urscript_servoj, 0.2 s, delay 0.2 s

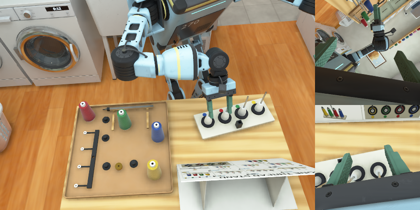R joints 127 40 -95 111 -114 85 83, 574 -190 174, 50 -12 -86, -20 -98 1, 62. L joints 116 28 -57 41 135 -104 51, 616 184 322, -27 -89 -37, 49 -46 74, 110. Torso joints 387. Base. Camera 954 -587 1008, -52 20 -83, 44 89 -6
servoj([2.2203, 0.7054, -1.6517, 1.9355, -1.9882, 1.4904, 1.4540]) # right
rq_move(111) # right
servoj([2.0174, 0.4847, -1.0015, 0.7167, 2.3537, -1.8177, 0.8920]) # left
rq_move(0) # left
set_torso([0.387])
set_base([0.000, 0.000, 0.0000])

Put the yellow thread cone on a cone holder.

servoj([2.2009, 0.9356, -1.6462, 1.9219, -1.9913, 1.4000, 1.2296]) # right
servoj([2.0183, 0.4842, -1.0029, 0.7152, 2.3529, -1.8196, 0.8949]) # left
set_torso([0.384])
set_base([0.000, 0.000, -0.0003])
